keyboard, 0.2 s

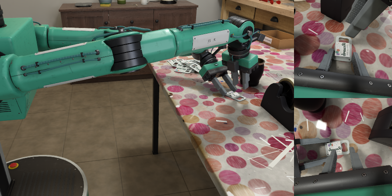R 329 387 890, 24 95 19, 61 1 -79, 31. L 306 436 937, 46 55 -70, -84 0 -55, 45. Camera 1211, 0 45 89, 100 0 0

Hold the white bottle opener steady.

R> d1 r6 s10 L> x5
